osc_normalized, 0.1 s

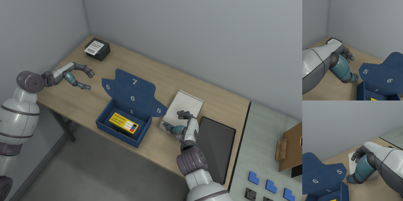R 730 -196 194, 34 73 -59, 91 -42 0, 64, tips 22 16 153, 30 100 155, 6 100 154. L 726 264 195, 35 -72 -60, -90 -43 0, 58, tips 21 -18 153, 30 -97 154, 6 -97 155. Base. Camera 284 -232 987, 52 18 -84, 45 -89 8

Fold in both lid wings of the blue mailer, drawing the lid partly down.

[0.042, 0.056, -0.010, -0.008, 0.002, 0.002, 0.08, 0.000, 0.006, 0.000, 0.000, -0.006, 0.000, 0.000, -0.006, 0.000, 0.041, -0.053, -0.009, 0.009, 0.005, -0.002, 0.17, 0.000, 0.000, 0.000, 0.000, 0.006, 0.000, 0.000, 0.000, 0.000, 0.000, 0.000, 0.000]
